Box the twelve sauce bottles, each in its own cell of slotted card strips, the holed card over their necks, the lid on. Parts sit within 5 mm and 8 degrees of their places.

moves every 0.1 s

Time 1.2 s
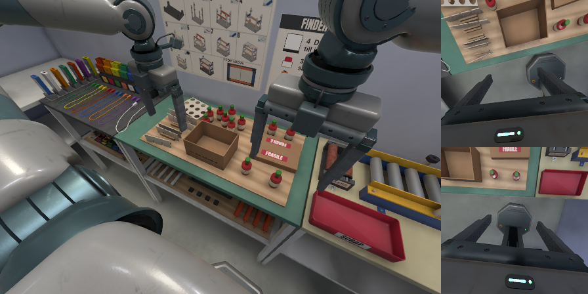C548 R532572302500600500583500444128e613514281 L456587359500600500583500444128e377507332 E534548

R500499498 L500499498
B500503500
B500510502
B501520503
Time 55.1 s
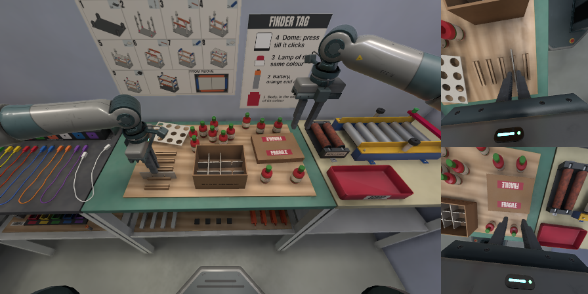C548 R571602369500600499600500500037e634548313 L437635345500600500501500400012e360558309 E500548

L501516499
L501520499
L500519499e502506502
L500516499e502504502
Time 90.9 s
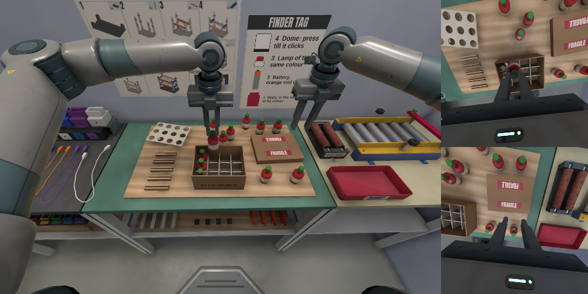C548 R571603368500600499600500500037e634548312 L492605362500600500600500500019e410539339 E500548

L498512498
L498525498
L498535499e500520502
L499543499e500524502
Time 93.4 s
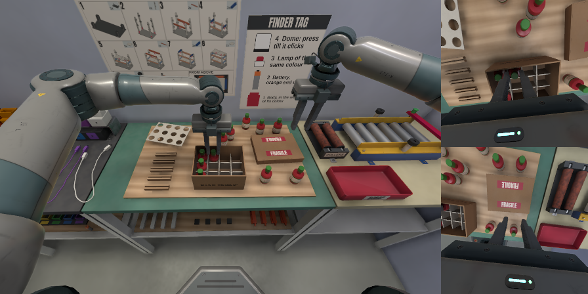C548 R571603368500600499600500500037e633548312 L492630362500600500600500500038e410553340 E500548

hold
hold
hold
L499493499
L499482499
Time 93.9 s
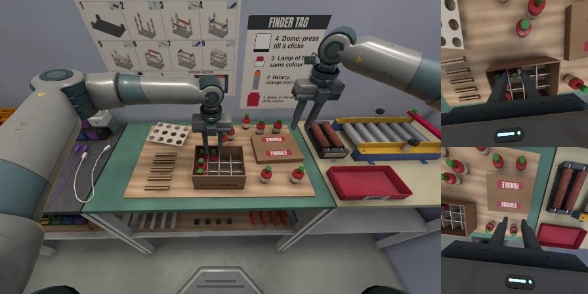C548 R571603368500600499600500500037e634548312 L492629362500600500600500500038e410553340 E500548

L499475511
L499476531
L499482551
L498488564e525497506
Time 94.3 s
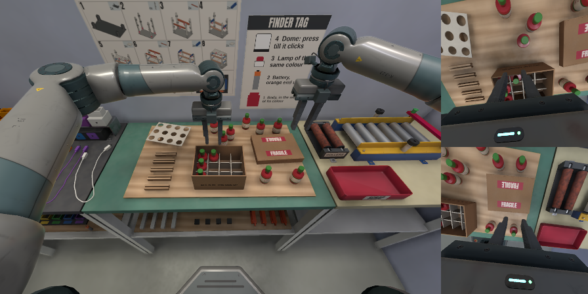C548 R571603368500600500600500500037e634548312 L492623372500600499600500500038e412550341 E500548

L497493571e532498507
L497497573
L497498573
L497499571
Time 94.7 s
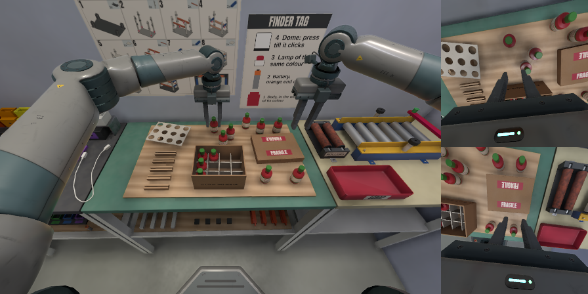C548 R571603368500600499600500500037e633548312 L491621395500600498600500500038e423549342 E500548

L497500566
L497501558
L498501549
L498501536
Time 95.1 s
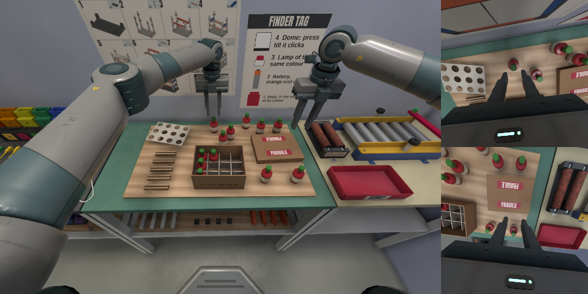C548 R571603368500600499600500500037e633548312 L491621414501600498600499500038e441551343 E500548

L498502523
L497502512
hold
hold
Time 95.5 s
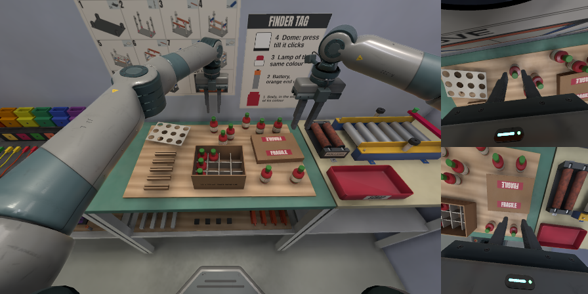C548 R571603368500600499600500500037e633548312 L491622419500600499600500500038e451552343 E500548

hold
L499499498
hold
hold
L499503494
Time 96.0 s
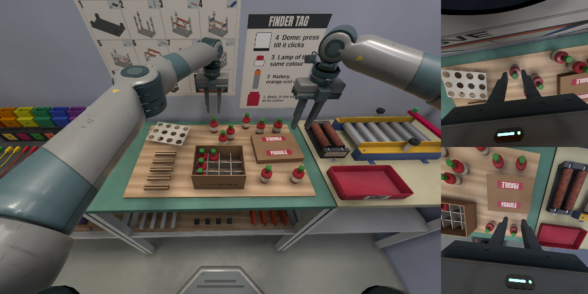C548 R571603368500600499600500500037e633548312 L491622419500600500600500500038e452552343 E500548

L499507491
L498515488e484506500
L499520487
L499519489
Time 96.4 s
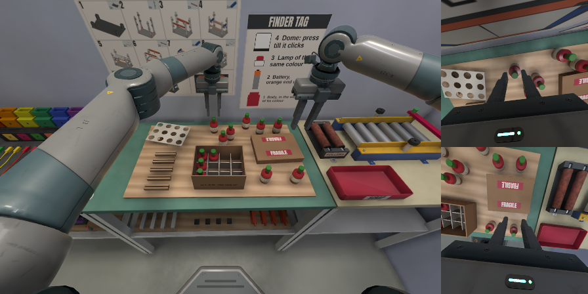C548 R571603368500600499600500500037e633548312 L491627417500600500600500500038e446554343 E500548

L499516492
L499510496
hold
hold
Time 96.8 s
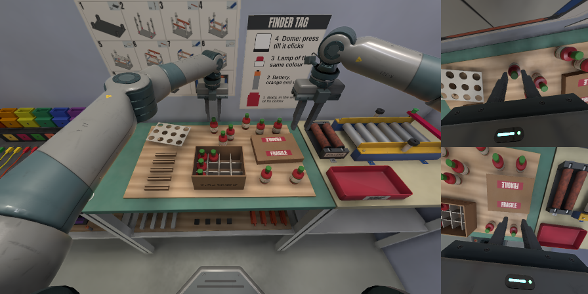C548 R571603368500600499600500500037e633548312 L491631415500600500600500500038e445556343 E500548

hold
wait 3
L499498497
hold
hold
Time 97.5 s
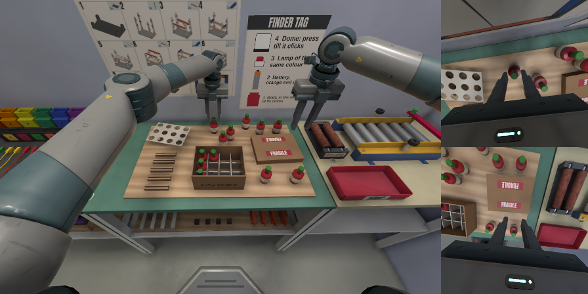C548 R571603368500600499600500500037e633548312 L491631415500600500600500500038e444556343 E500548

hold
hold
L499498498501501500477
hold
hold
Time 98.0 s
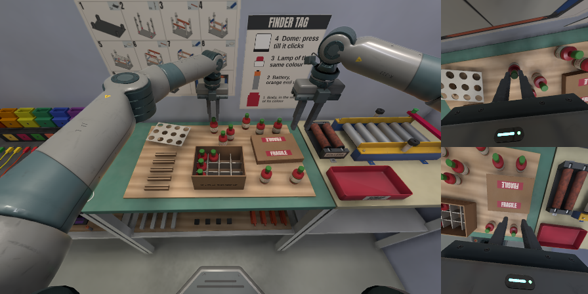C548 R571603368500600499600500500037e633548312 L491631415500600500600500500019e444556343 E500548

L499499498500500500500
L499492498
L499481497500500500494
L499465495
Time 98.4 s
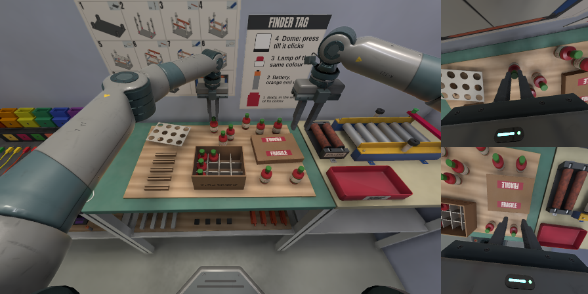C548 R571603368500600499600500500037e633548312 L491629415500600500600500499019e444555343 E500548

L499450490
L499442480
L499441468e470466498
L499450454e461470497
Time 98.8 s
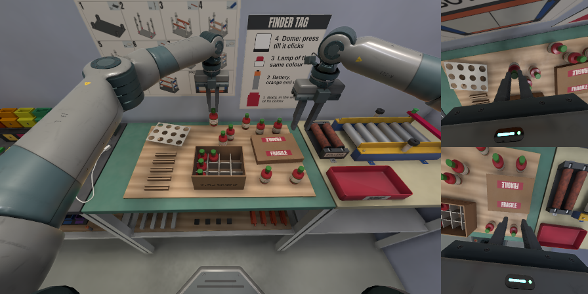C548 R571603368500600499600500500037e633548312 L491613410500600501600500499019e437546343 E500548

L499463442e456476495
L499477433e456484494
L499487429e458491493
L499494426e463495493
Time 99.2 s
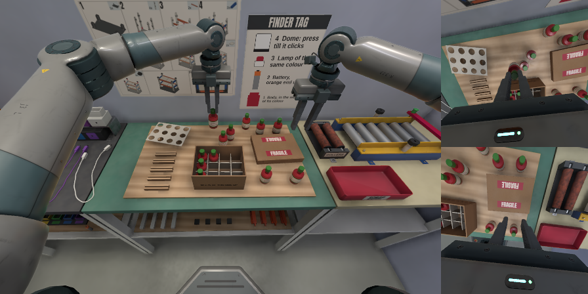C548 R571603368500600499600500500037e634548312 L491604392500600502600500499019e422539341 E500548

L500498425e468496493
L500500425
L500500426
L499500431
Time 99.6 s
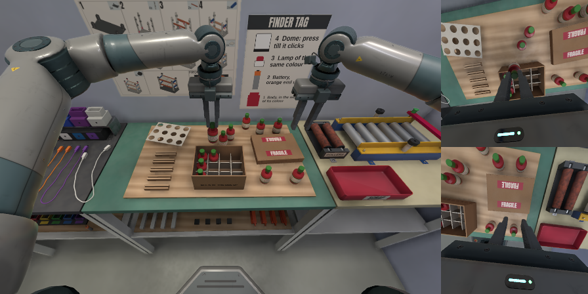C548 R571603368500600499600500500037e634548312 L492603369500600502600500499019e411537339 E500548

L500501439
L500502451
L500503464
L499502477
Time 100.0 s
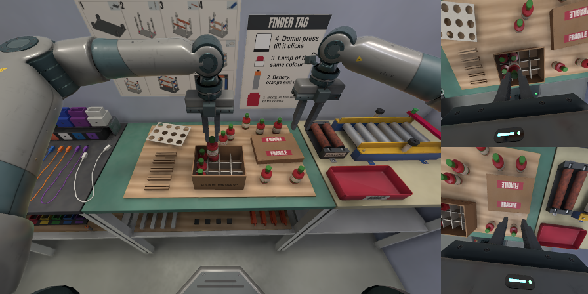C548 R571603368500600499600500500037e634548312 L492604353500600501600500499019e408537338 E500548

hold
L499500494
hold
hold
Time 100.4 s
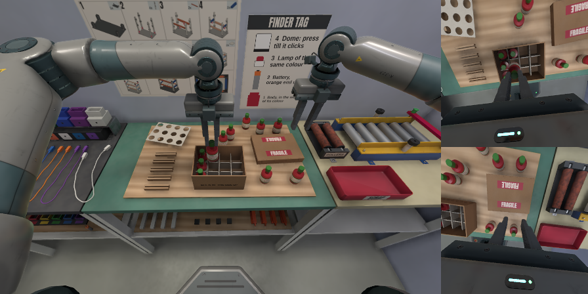C548 R571603368500600499600500500037e634548312 L492604350500600500600500499019e407537338 E500548

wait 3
L500500500
hold
hold
L499499499
hold
hold
L499505499
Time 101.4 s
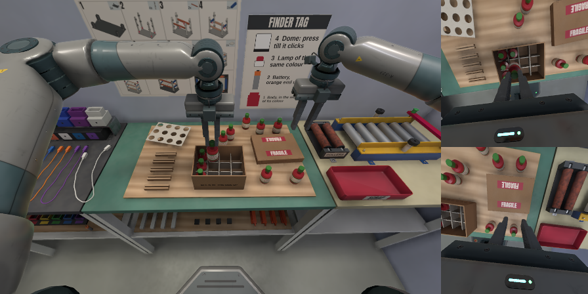C548 R571603368500600499600500500037e634548312 L492605350500600500600500499019e408538338 E500548

L499512499
L499525499e501514502
L499535499e499519502
L499542499
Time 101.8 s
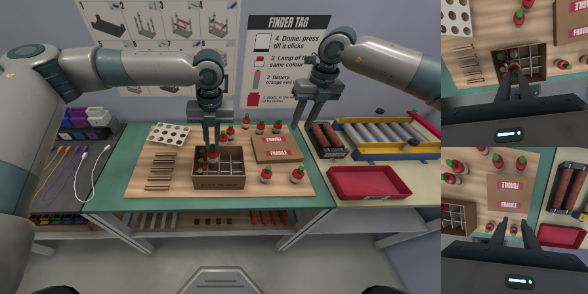C548 R571603368500600499600500500037e634548312 L492611350500600500600500499019e408541339 E500548

L499545498
L499542498
L499536498
L499526499
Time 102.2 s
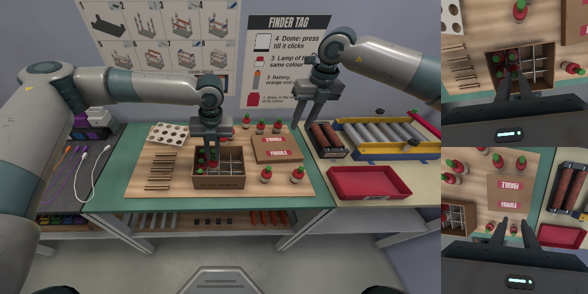C548 R571603368500600499600500500037e634548312 L492625350500600500600500499019e408549339 E500548

L499519499
L499510499
hold
hold
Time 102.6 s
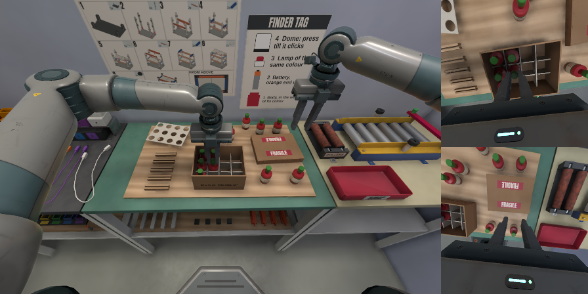C548 R571603368500600499600500500037e634548312 L492630350500600500600500499019e408553339 E500548

hold
hold
L499499499500500500519
hold
hold
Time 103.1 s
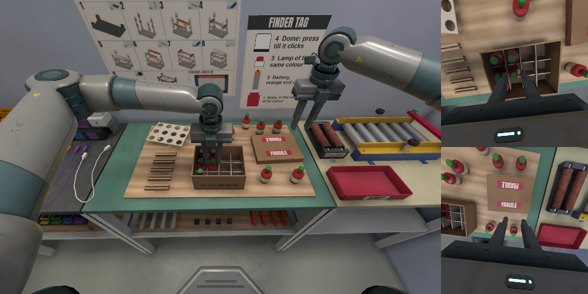C548 R571603368500600499600500500037e634548312 L492630350500600500600500499038e408553339 E500548

hold
L499494499
L499486499
L491480505
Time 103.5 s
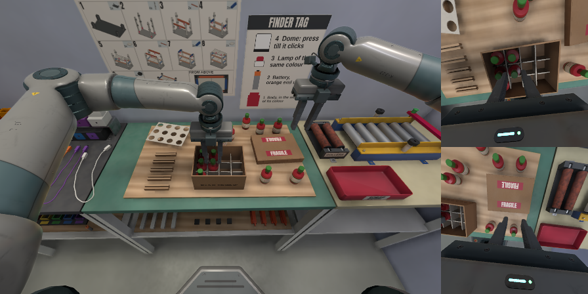C548 R571603368500600499600500500037e634548312 L492628350500600500600500499038e408552339 E500548

L476480516500502500500
R497497497 L461485527500504500500
R493495495 L450490535500505500500
R485492489 L445495538500506500500e463497485
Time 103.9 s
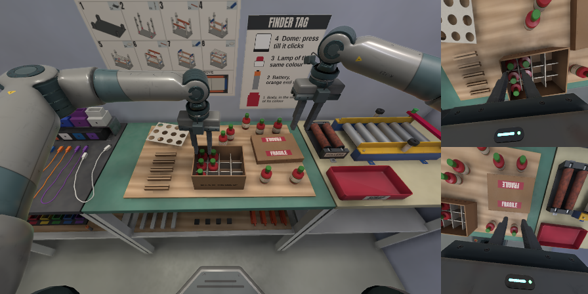C548 R570603368500600499600500500037e633548312 L480623359500600500600500495038e400549337 E500548

R476492480 L443497540500506500500e466498485
R465493471 L443498540500506500500e468500485
R457496463 L443499540500506500500e472502486
R453502460 L443499540501506500500e474502486
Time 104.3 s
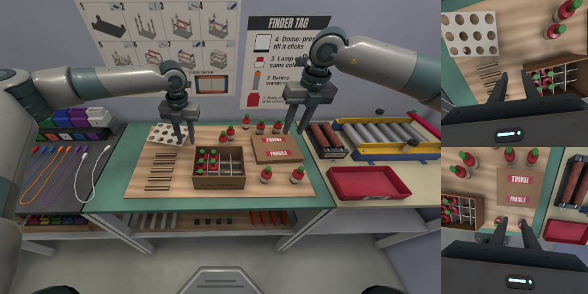C548 R560602359500600500600500500037e631547314 L463624372500600499599500489038e389549332 E500548

R452512459 L443500540501506500500e480502489
R457525464 L443501540501506500500e484503491
R466538471500500501500 L443504540501506500500e486505492
R476545479 L447513537501506501500e491509495
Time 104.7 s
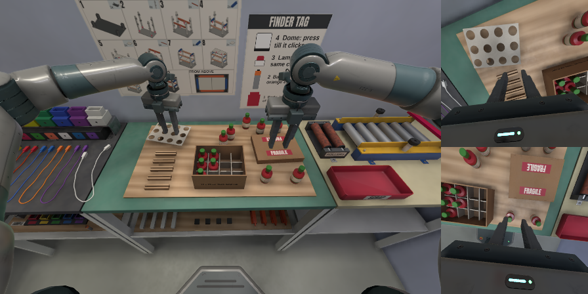C548 R547609349501600500600499500037e626549319 L445623385501600500598499482038e383549328 E500548

R486545486 L453525533501505501500
R492537491 L464536525501504501500
R497527495 L475540517
R499517497 L486537509
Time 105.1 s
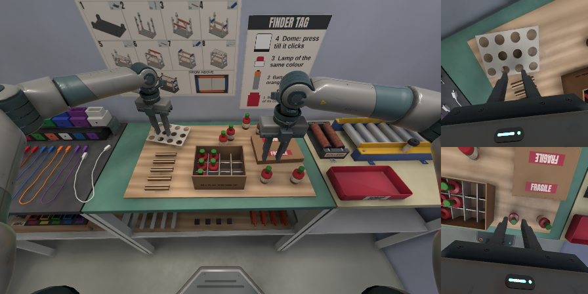C548 R544621346500600500600500500037e625557320 L434635393500600500598500478038e381555327 E500548

L493528504
R500503499 L498518501
hold
hold
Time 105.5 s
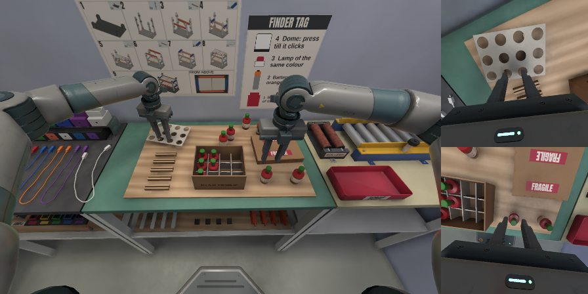C548 R544623346500600500600500500037e625558320 L433641394500600500597500478038e381559327 E500548

L500500499
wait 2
R500503496
R500508492
R500515489
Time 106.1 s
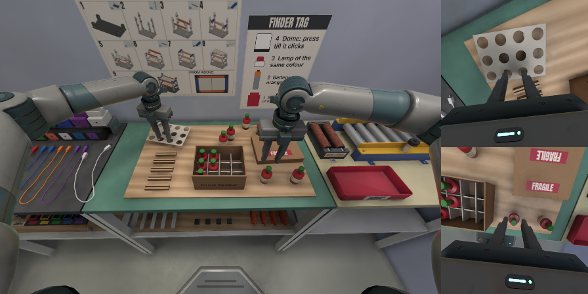C548 R544624345500600500600500500037e625559320 L433641394500600500597500478038e381559327 E500548

R500520488
R500520490
R500517494
hold
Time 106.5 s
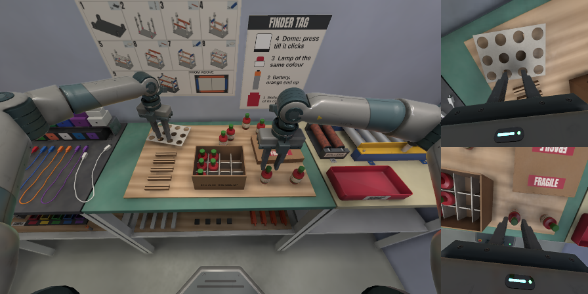C548 R544630343500600500600500500037e626562319 L433641394500600500597500478038e381559327 E500548

R500505498
hold
hold
hold
R500499499500500500477
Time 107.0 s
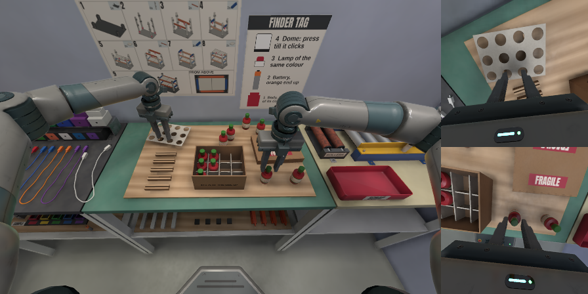C548 R544631342500600500600500500037e626563319 L433641394500600500597500478038e381559327 E500548

hold
hold
hold
R500497499
R500487499500500500494
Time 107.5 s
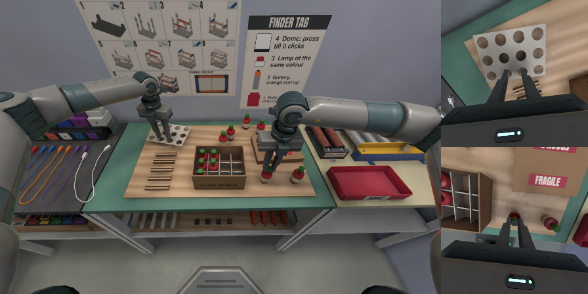C548 R544631342500600500600500500019e626563319 L433641394500600500597500478038e381559327 E500548

R499473499
R495457499
R489446498 L500499499
R477442497e479466518
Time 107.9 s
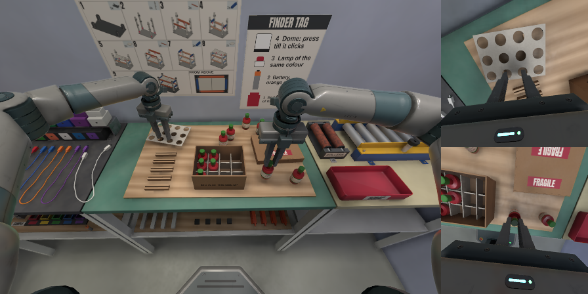C548 R543621342500600500600500500019e625557320 L433641394500600500597500478038e381559327 E500548

R465446496e468465523
R451457495
R441470494
R434482494
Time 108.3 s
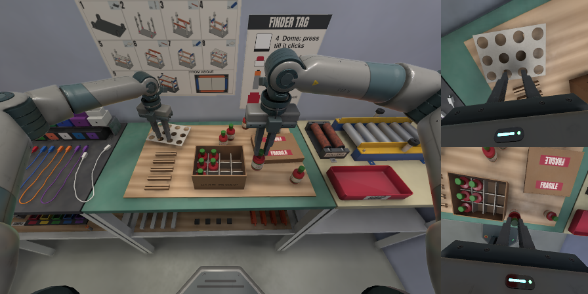C548 R529606341500600500600500500019e613547329 L433641394500600500597500478038e381559327 E500548

R431491493
R431496493
R433498493
R440499494
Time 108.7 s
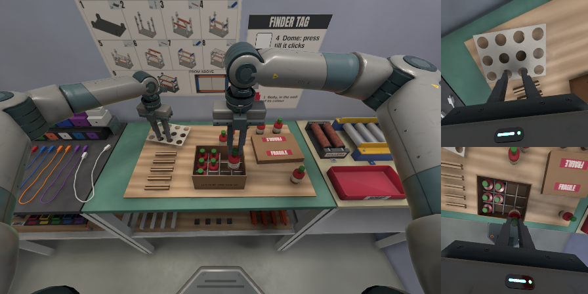C548 R508604340501600500600499500019e592545338 L433641394500600500597500478038e382559327 E500548

R449500494
R463501496
R475502497
R487502497
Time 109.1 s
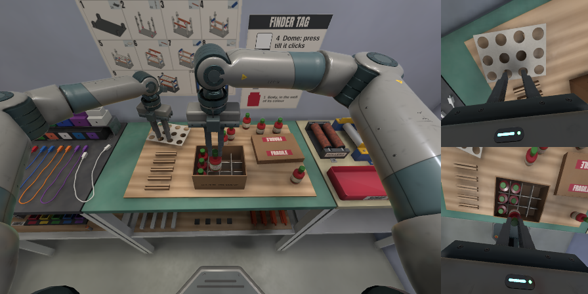C548 R494604339500600500600500500019e578545341 L433641394500600500597500478038e382559327 E500548

R494501498
hold
hold
hold
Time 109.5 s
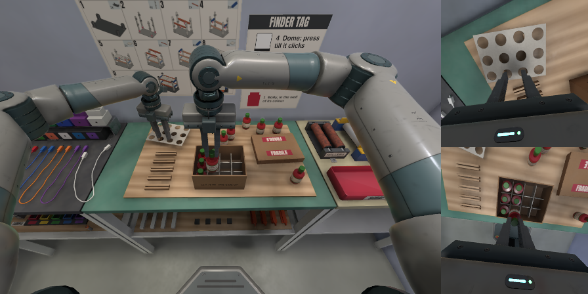C548 R492605339500600500600500500019e576546342 L433641394500600500597500478038e382559327 E500548

hold
R502505499
R502512498500501500500
R502524498e502513500
R501535499 Le504497503
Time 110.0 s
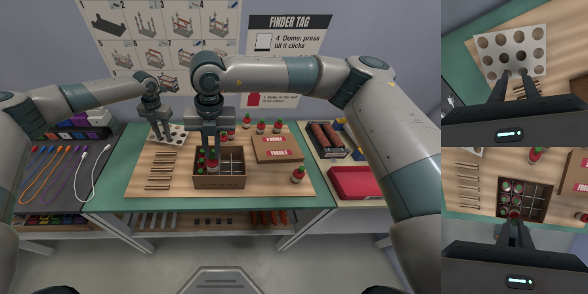C548 R492608338500600500600500499019e577547342 L433641394500600500597500478038e382559327 E500548

R501542499
R501545499
R501542499
R501536499
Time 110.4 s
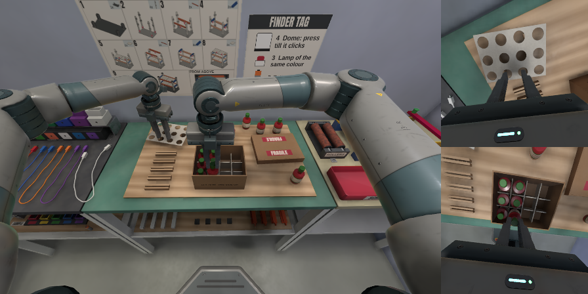C548 R492622338500600500600500499019e577555342 L433641394500600500597500478038e382558327 E500548

R501527499
R501518499
R501510498
hold
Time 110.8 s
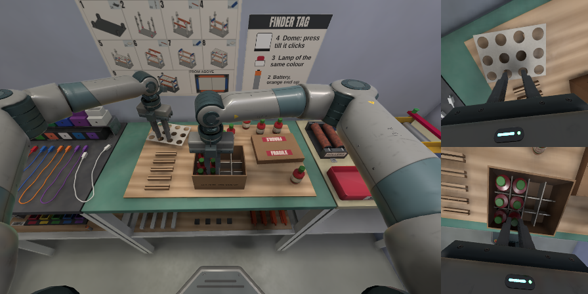C548 R492629338500600500600500499019e577560341 L433641394500600500597500478038e382558327 E500548

R501501499
hold
hold
hold
R501499499500500500519
